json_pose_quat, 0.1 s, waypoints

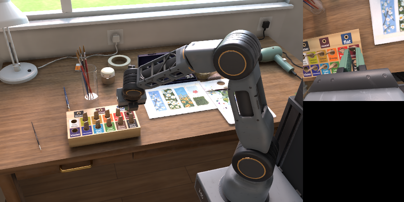R 351 -371 102, -2 -52 -85, -100 2 1, 15. Base. Camera 525 496 794, -23 -76 -61, -96 27 3
{"arm": {"position": [0.351, -0.371, 0.102], "rotation": [0.196, 0.675, -0.686, 0.187], "gripper": 0.015}, "base": [0.000, 0.000, 0.000]}

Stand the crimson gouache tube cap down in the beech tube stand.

{"arm": {"position": [0.350, -0.374, 0.098], "rotation": [0.197, 0.675, -0.686, 0.188], "gripper": 0.000}}
